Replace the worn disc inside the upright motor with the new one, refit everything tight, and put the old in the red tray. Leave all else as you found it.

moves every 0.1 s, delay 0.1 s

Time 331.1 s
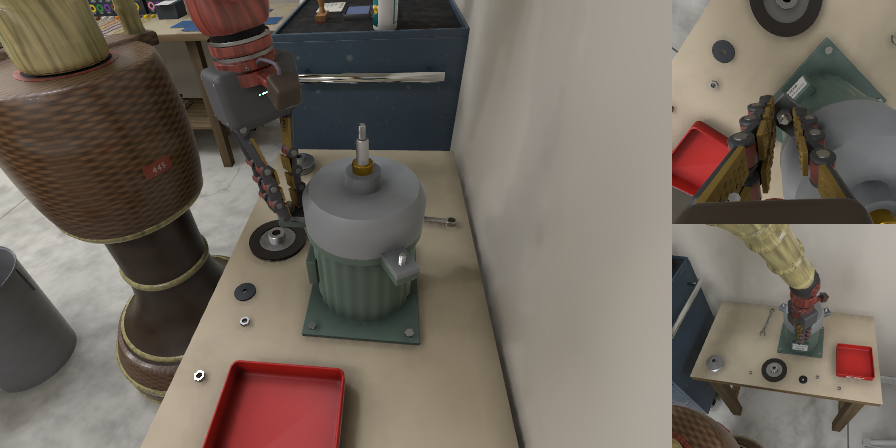C541 R477574349508600499580494560015e420422391

hold
hold
hold
hold
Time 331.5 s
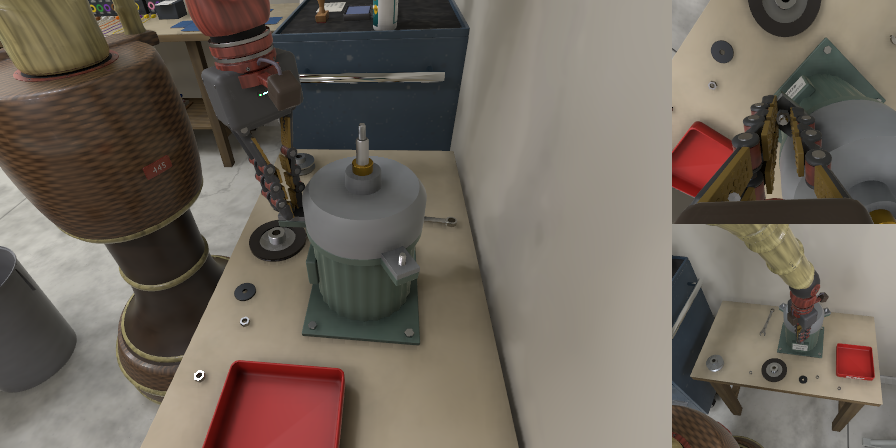C541 R477574349509600499580494559012e420422391

hold
hold
R497498499501507496500
R497498499501517493500
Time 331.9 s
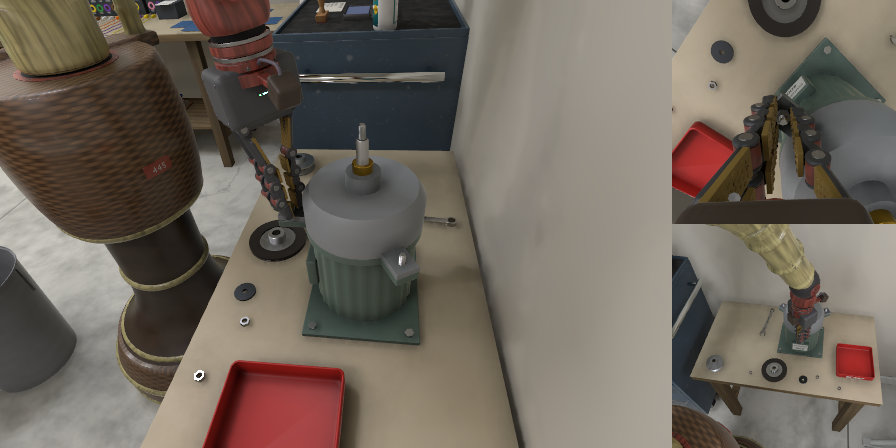C541 R477574349509600499581493559011e420422391

R497498499503532495500
R497498499506545498500
R497498499508553498500
R497498500508554498500
